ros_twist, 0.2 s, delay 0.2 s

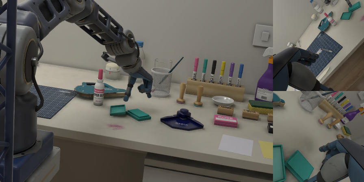R 917 -272 70, -1 0 -100, 76 -65 0, 60, tips 13 -10 103, 13 88 104, 5 36 65, -9 34 55. L 591 42 232, 0 0 -100, -100 0 0, 81, tips 13 10 103, 18 -89 104, 3 -89 105, -11 -90 102. Camera -486 -483 531, 94 15 -30, 19 -98 10

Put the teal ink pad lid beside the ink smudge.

right_twist: {linear: {x: 0.008, y: 0.023, z: -0.005}, angular: {x: 0.10, y: -0.01, z: 0.60}}
right_gripper: {position: 0.060}
right_thumb: {thumb_x: 0.000, thumb_y: 0.000, thumb_z: 0.000}
right_index: {index_x: 0.000, index_y: 0.000, index_z: 0.000}
right_middle: {middle_x: 0.000, middle_y: 0.000, middle_z: 0.000}
right_ring: {ring_x: 0.000, ring_y: 0.000, ring_z: 0.000}
left_twist: {linear: {x: 0.004, y: 0.080, z: 0.000}, angular: {x: 0.00, y: 0.00, z: 0.00}}
left_gripper: {position: 0.081}
left_thumb: {thumb_x: 0.000, thumb_y: 0.000, thumb_z: 0.000}
left_index: {index_x: 0.000, index_y: 0.000, index_z: 0.000}
left_middle: {middle_x: 0.000, middle_y: 0.000, middle_z: 0.000}
left_ring: {ring_x: 0.000, ring_y: 0.000, ring_z: 0.000}
